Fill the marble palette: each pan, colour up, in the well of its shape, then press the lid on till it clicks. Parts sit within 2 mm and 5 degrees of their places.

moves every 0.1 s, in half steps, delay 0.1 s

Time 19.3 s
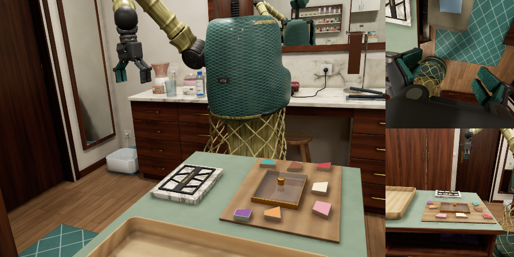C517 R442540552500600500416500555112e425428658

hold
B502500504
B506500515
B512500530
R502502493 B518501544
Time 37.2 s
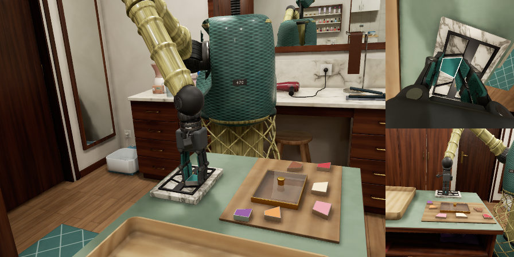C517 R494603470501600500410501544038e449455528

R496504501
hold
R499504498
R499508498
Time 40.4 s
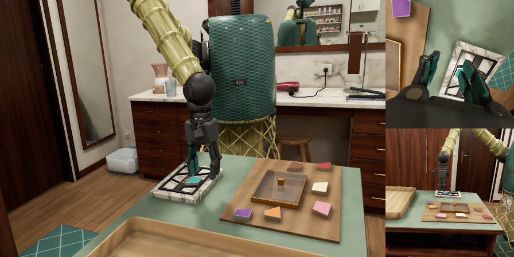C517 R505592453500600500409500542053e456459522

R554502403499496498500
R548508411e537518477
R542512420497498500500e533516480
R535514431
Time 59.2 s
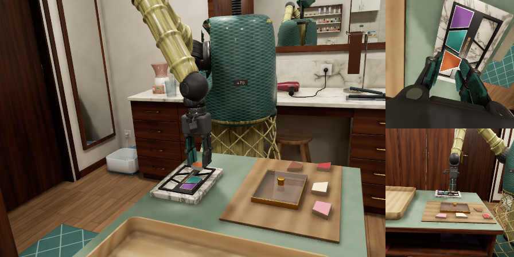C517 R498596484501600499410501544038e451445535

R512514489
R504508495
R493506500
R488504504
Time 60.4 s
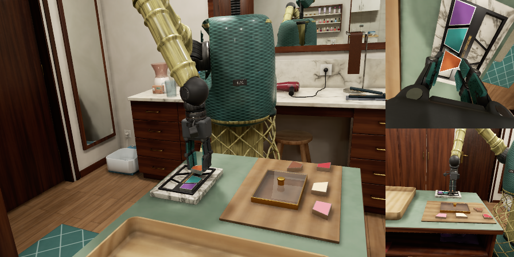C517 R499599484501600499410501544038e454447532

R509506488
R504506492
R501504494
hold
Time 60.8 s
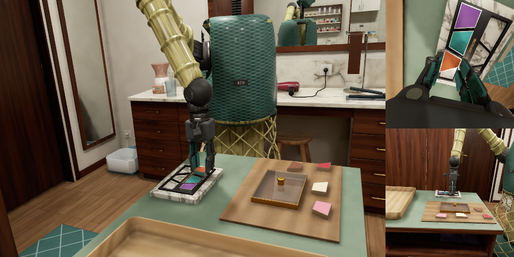C517 R501600482500600500410500544038e455447532

R497502500
hold
hold
R502506493
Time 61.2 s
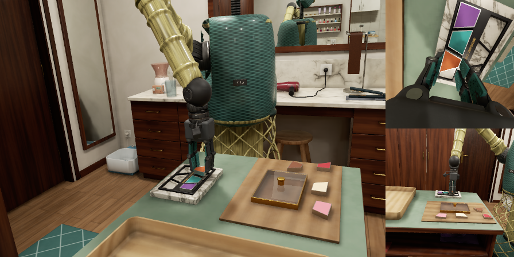C517 R500599483500600500410500544038e455447531

R504508495
hold
hold
hold
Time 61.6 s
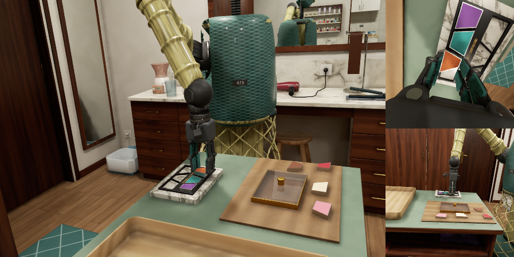C517 R501600482500600500410500544038e455448531

R498504497
hold
R496504498
R493502500
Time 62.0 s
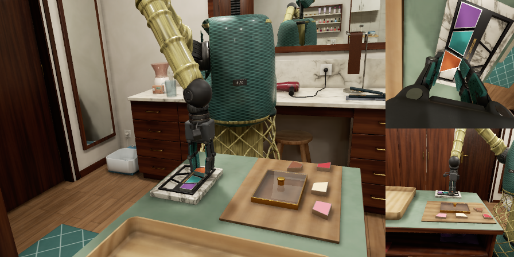C517 R501600482500600500410500544038e455448531

R493500500
R497502500
hold
hold
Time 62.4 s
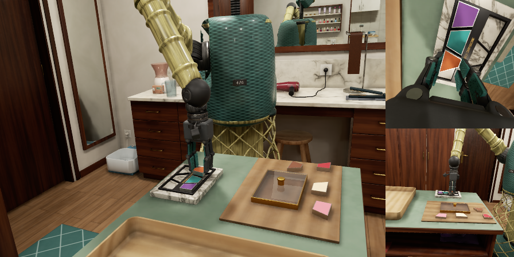C517 R500600483500600500410500544038e455448532

hold
R499504498500502500500
R499506498
R500510497
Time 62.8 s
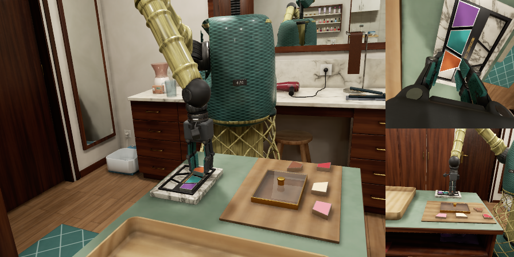C517 R500600483500600500410500544038e455447531

R500514497
R499514498
R499514498
R500512497
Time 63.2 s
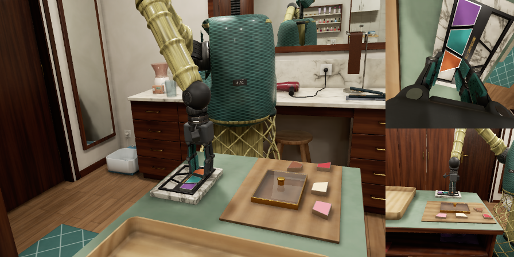C517 R500602483500600500410500545038e456448530

R500510497
R500510497
R499508498
hold
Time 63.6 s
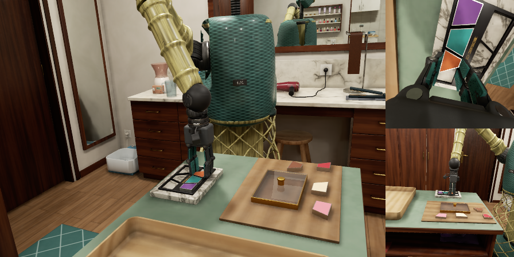C517 R500604483500600500410500545038e457449529

hold
R499504498502500499511
hold
hold
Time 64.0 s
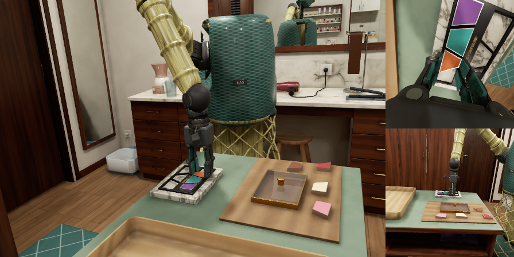C517 R500604483500600500410500545049e456449529

hold
R501504494
hold
hold
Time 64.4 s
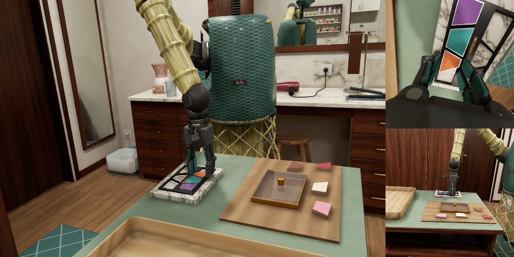C517 R500604483500600500410500545049e456450529

hold
hold
hold
R502502499
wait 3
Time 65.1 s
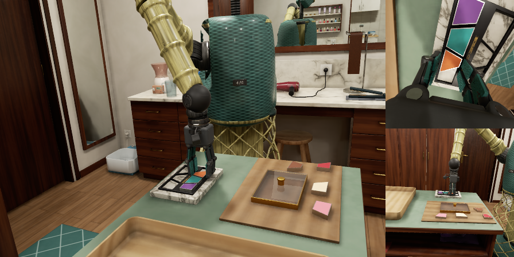C517 R500604483501600500410500545049e456449529

R498498497e504470525
R500490497e500466530
R506476498e501458537
R513462497e503450543
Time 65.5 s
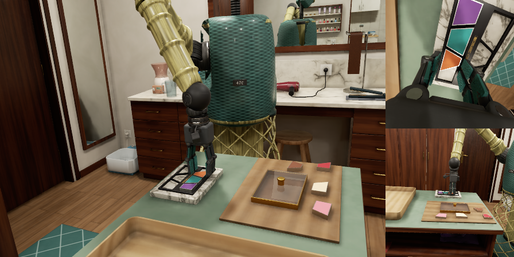C517 R501601483501600500410501545049e455448531

R528448497e510442546
R548440496501500502503e520440545
R573444497e539444538
R595456496500500500504e559450528
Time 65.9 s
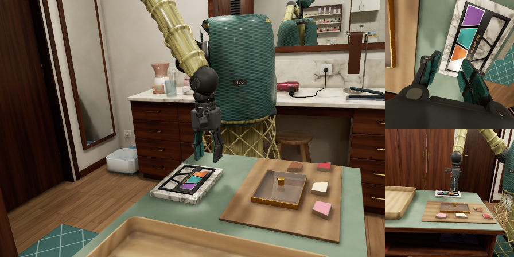C517 R508590483500600500411500545052e457443535

R612470495e575456516
R620482496e585466506
R625494495e592474502
R628500496e594480501
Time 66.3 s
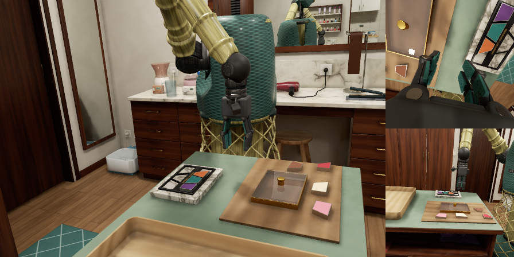C517 R533583483500600500411500545054e472439533

R628502496500502500500e595484503
R628502496500502500503e595486506
R626506497500500497503e593490507
R622508498e592494508
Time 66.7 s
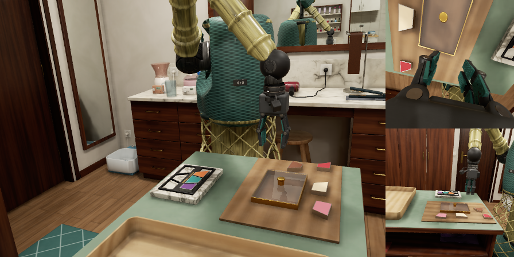C517 R561583483499600500411499546057e492441529

R614510498e592498508
R604514501e590504507
R586520505e585512503
R566526507e582520498
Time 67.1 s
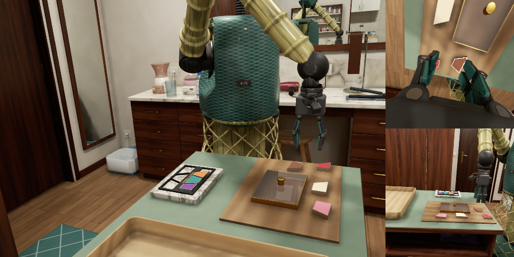C517 R591588482499600501411498545057e513445526

R537528509e576528495
R517528509e571534491
R510530503e564536489
R510532497e557532489
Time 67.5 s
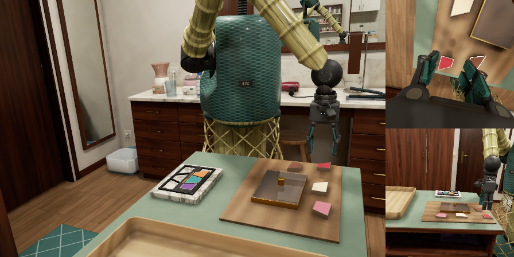C517 R597593484500600500411500545057e519448526

R507526492e550526492
R501516494e542520496
Re537514499
hold
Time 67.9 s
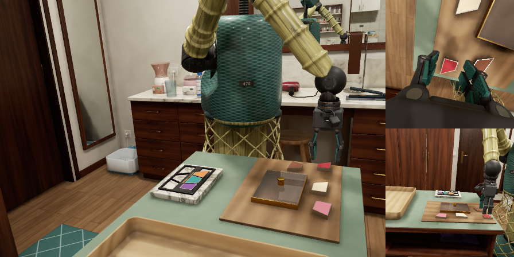C517 R599598483500600501411500545057e522451524

hold
hold
R495518496
R489530498
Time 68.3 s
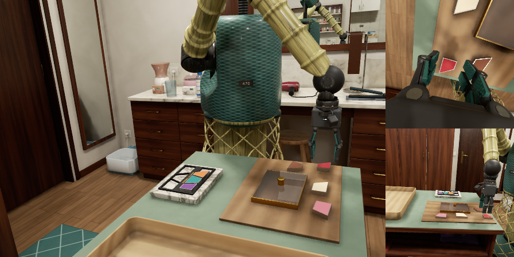C517 R599597483500600500411500545057e521450524

R490536500
R494534499
R499530498e550532492
R499522498e545530493
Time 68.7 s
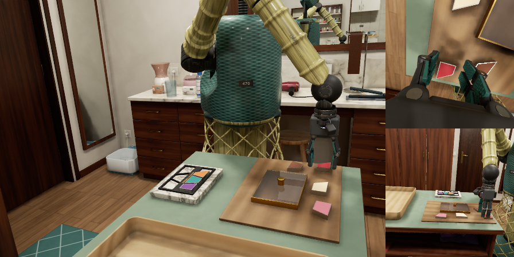C517 R597604483500600500411500545057e523454522

R497512500e543522497
R496506501e540518500
Re540516500
hold
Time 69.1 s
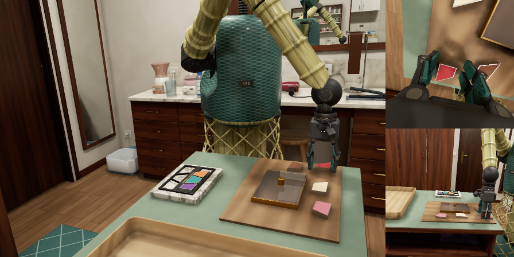C517 R597606483500600500411500545057e524455521

R498502497500500500465
hold
hold
hold
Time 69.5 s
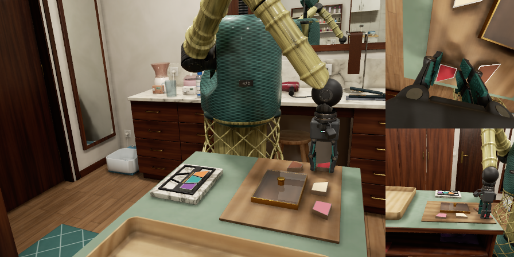C517 R597606483500600500411500545038e524455521

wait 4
R496502501
R493502500
hold
hold
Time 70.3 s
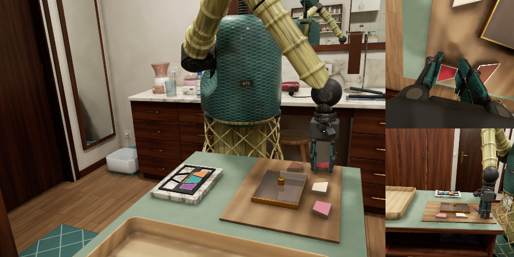C517 R597606483500600500411500545038e524455521

hold
R497500500
R497498500
R497492500
R494486499500498500500
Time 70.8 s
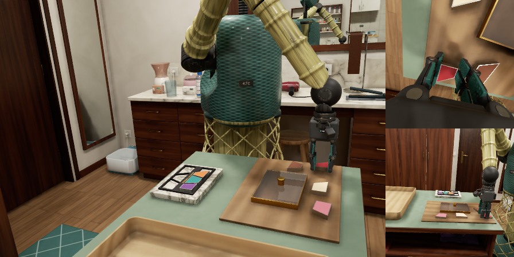C517 R597606483500600500411500545038e524455521

R490474500500492500500
R484462499500486500500e505496506
R473452501500474500500e488492504
R462448503500464500500e474490502
